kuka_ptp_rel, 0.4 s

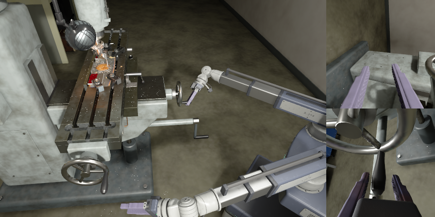R joints -3 135 160 52 -87 -31, 750 51 673, 2 79 -61, 53 -53 -66, 42. L joints 59 71 94 51 -36 -141, 533 766 732, 81 46 -36, 27 27 93, 41. Torso joints 330. Camera 205 952 1551, 48 -58 -66, -77 -64 0

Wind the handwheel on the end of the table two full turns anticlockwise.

R: PTP_REL {A1 3.63, A2 7.6, A3 7.4, A4 5.64, A5 -6.19, A6 3.02}
